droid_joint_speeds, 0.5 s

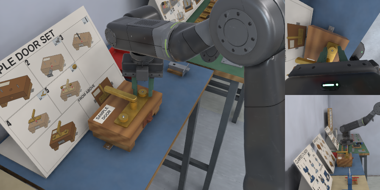R joints -20 34 76 0 71 -137, 571 119 93, 0 0 -100, -38 -92 0, 33. Torso joints 378. Base. Camera -51 343 688, 69 -25 -68, -34 -94 0

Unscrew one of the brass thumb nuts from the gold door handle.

[0.00, 0.00, 0.00, -0.01, 0.00, 2.10, 0.70, 0.000, 0.000, 0.000, 0.000]
